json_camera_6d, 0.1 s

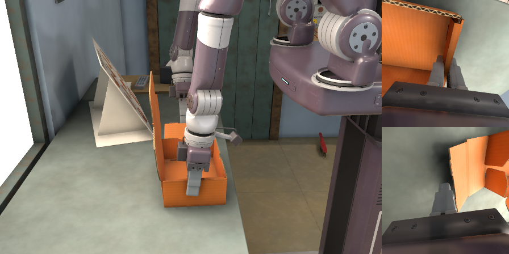R -21 -21 1272, 5 100 1, 7 1 -100, 0. L 4 146 924, -11 91 40, 7 41 -91, 13. Base. Camera 574, -1 -91 -42
{"right": {"position": [-0.021, -0.021, 1.272], "rotation": [0.996, -0.049, 0.068, 0.069, 0.005, -0.998], "gripper": 0.000}, "left": {"position": [0.004, 0.146, 0.924], "rotation": [0.991, 0.077, 0.110, 0.069, 0.407, -0.911], "gripper": 0.013}, "base": [0.000, 0.000, 0.000]}

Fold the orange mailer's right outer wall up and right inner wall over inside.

{"right": {"position": [-0.020, -0.010, 1.271], "rotation": [0.997, -0.044, 0.068, 0.068, 0.008, -0.998], "gripper": 0.000}, "left": {"position": [0.004, 0.150, 0.926], "rotation": [0.992, 0.074, 0.107, 0.067, 0.407, -0.911], "gripper": 0.000}, "base": [0.000, 0.000, 0.000]}
